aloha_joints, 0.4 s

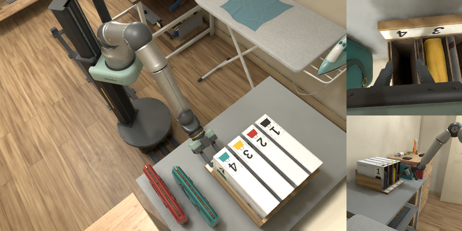R joints 34 52 0 100 3 -29 -2, 634 -399 83, 69 -49 -53, 58 82 0, 47. Torso joints 545. Base. Camera 714 -774 1142, -26 44 -86, 95 29 -13
[0.585, 0.905, 0.002, 1.739, 0.055, -0.513, -0.036, 0.43, 0.545, 0.000, 0.000, 0.000]

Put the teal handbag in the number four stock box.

[0.592, 0.860, 0.006, 1.816, 0.046, -0.542, -0.031, 0.43, 0.545, 0.000, 0.000, 0.000]
